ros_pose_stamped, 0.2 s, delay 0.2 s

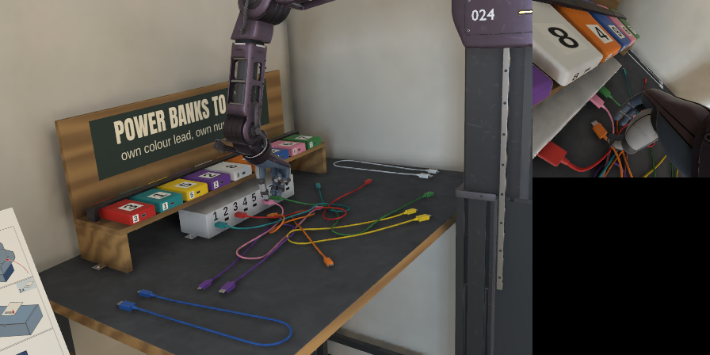R 52 -523 905, 0 0 -100, -100 3 0, 22, tips 13 22 104, 20 57 105, 5 57 105, -9 34 55, -18 33 49. Base. Camera 1058 238 1322, -76 -58 -29, -59 81 -9
pose: {position: {x: 0.0518, y: -0.5235, z: 0.9054}, orientation: {x: 0.698, y: -0.717, z: 0.002, w: 0.000}}
gripper: {position: 0.0222}
thumb: {thumb_x: 0.0130, thumb_y: 0.0218, thumb_z: 0.1043}
index: {index_x: 0.0198, index_y: 0.0566, index_z: 0.1052}
middle: {middle_x: 0.0054, middle_y: 0.0565, middle_z: 0.1049}
ring: {ring_x: -0.0086, ring_y: 0.0343, ring_z: 0.0550}
little: {little_x: -0.0182, little_y: 0.0334, little_z: 0.0492}
base: {forward: 0.0000, left: 0.0000, turn_left: 0.000}

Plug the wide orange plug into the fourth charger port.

pose: {position: {x: 0.0511, y: -0.5237, z: 0.9016}, orientation: {x: 0.685, y: -0.729, z: 0.001, w: 0.000}}
gripper: {position: 0.0261}
thumb: {thumb_x: 0.0130, thumb_y: 0.0197, thumb_z: 0.1043}
index: {index_x: 0.0198, index_y: 0.0586, index_z: 0.1052}
middle: {middle_x: 0.0054, middle_y: 0.0585, middle_z: 0.1049}
ring: {ring_x: -0.0086, ring_y: 0.0334, ring_z: 0.0556}
little: {little_x: -0.0180, little_y: 0.0324, little_z: 0.0504}
